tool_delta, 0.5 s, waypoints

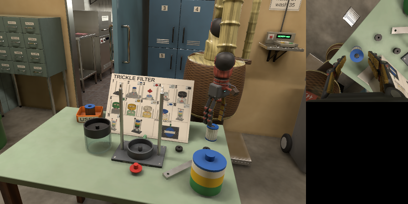R 307 463 889, 0 100 0, -83 0 -56, 78. Camera 572, 1 40 92, 100 -4 0

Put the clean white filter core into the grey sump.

R497500543500500500500
